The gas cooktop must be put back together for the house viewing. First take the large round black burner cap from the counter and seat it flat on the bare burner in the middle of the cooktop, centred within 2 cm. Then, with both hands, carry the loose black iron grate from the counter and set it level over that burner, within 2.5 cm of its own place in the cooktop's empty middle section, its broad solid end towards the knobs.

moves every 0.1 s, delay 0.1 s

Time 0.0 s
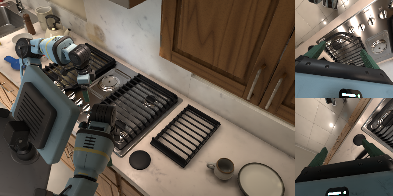C546 R463714388500600500493500600110e445683318 L428715472501600501493499600110e361677504

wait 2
L500500502
L499501505499498499500
L498502508498497498500
L498502511497496498500
L497503514497495498500
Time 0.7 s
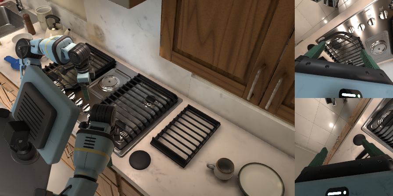C546 R463714388500600500493500600110e445683318 L428716475503600498489503599110e359681507

L497505516497495497500e489515510
L497507517496495497500e489518511
L497509517495494497500e490523514
L498512518494494497500e491526515
L499514517493494497500e493530516
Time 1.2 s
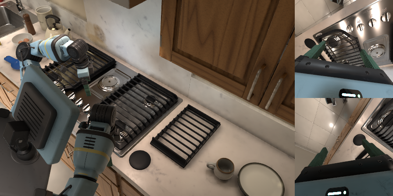C546 R463714388500600500493500600110e445684318 L426720483509599491480511597110e355689513

L501516515493495497500e497532516
L503518512494496498500e500533515
L506520509494496498500e504534514
L508521505493497498500e508535513
L511521501493499499500e513537513
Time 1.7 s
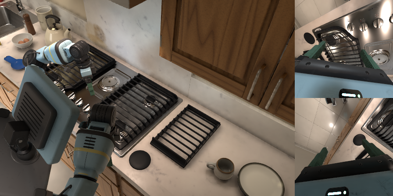C546 R463715388500600500493500600110e445684318 L428730490515596478473525593110e353708521

L514521497495501499500e519535511
L517521492496502499500e524531508
L519519486497503499500e527530507
L521516482498504499500
L522513479499505499500e535522501
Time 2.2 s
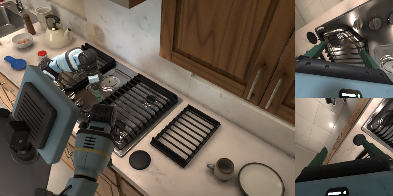C546 R463715388500600500493500600110e445684318 L438740485517594469477534591110e364726527

Re499497499 L522510476500505498500e535515499
L522507473502506498500e537510497
L521504472504507498500e539504495
L520502471505507497500e538498492
L518500472506506497500e534496492
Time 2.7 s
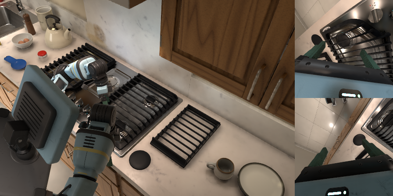C546 R463715388500600500493500600110e444683317 L450744471516594471489531594110e385734526

L516498472507506497500e535492489
L514497474507506496500e530490489
L512497476507505496500e527488488
L510496478508504496500e525486488
Re500500500 L509495481508504496500e521484488
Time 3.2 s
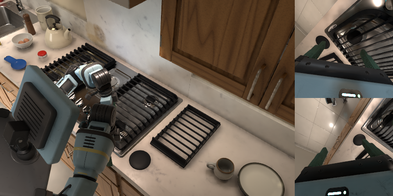C546 R463714389500600500493500600110e444683318 L458743457520597483500517599110e403729520

L508495483507504496500e518485488
L506496486507503497500e514485490
L505497488506502497500e512488491
L504497491505501497500e509491493
L503497493504501498500e507492494
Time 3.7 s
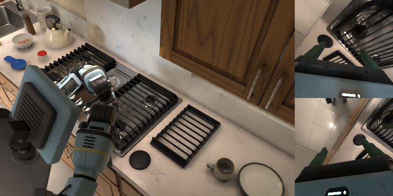C546 R463715388500600500493500600110e444683318 L462740448526596496506502600110e414720513

L502498495502501499500e504494496
hold
L500499500500500499500
L500500500
hold
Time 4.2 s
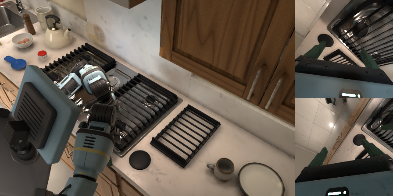C546 R463714388500600500493500600110e444683318 L462740447528596498507500600110e415719512

hold
R502503496501508501500 L505504492500501499500
R504506492502517503500 L511509483500503498500
R508509487503527506500 L519514472500504496500
R510511484504536507500 L525518464499505495500
R511513481505541507500 L528523460499506495500
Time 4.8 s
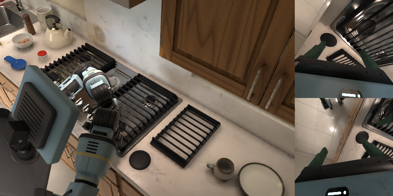C546 R464717385495600503518498598110e445684313 L467743440531595497511500599110e421720508

R512513481506542507500e498505469 L529525461499505494500e525508476
R512513482508542508500e498508466 L528527467499504495500
R513513482509542507500e499515462 L527528475499503496500
R514513483512541505500 L526529482500502497500
R514512484515539503500 L524530487500502498500
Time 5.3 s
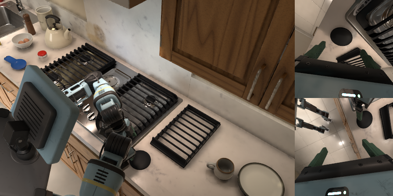C546 R471724375491597522584496554110e445690295 L483757421538592492520500598110e434725496

R514510485517538500500e487518454 L521528492
R515510486518537499500e486523455 L519526495
R516509485519536498500e481518458 L516522497
R517508484520536497500e479518461 L512516498
R515508484519534497500e482519468 L506508499
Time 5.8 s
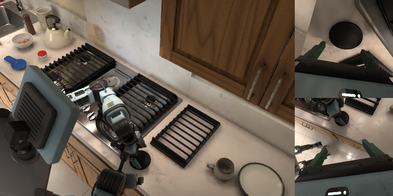C546 R480730367517584551598491482110e438699271 L494772416539592491522500598110e439733490

R513508485517531497500
R510505489513523498500
R507503493509515499500
R504501496504508500500
hold
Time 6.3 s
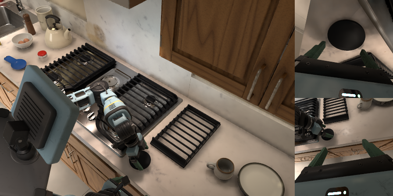C546 R486734360548567556576499435110e430706259 L496774416540591491522500598110e439734490

R500500500500500500500
hold
L501500500
L506501499
L510503499
L507506499
